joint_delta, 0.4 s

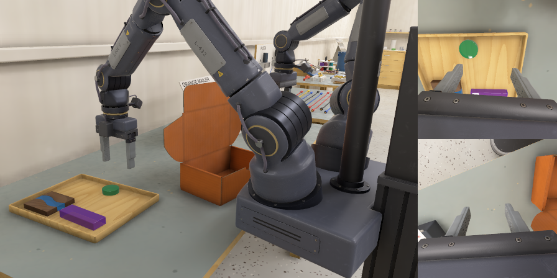R joints -34 4 -41 119 -21 57 4, 342 -289 211, 0 0 -100, 1 100 0, 60. L joints 3 35 -7 94 -21 51 104, 492 286 119, 0 0 -100, -99 -15 0, 84. Torso joints 513. Base. Camera -296 805 462, 64 -72 -29, -74 -67 2

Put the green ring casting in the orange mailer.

R500499500500500500500500 L490563491392525539539500 B500500500
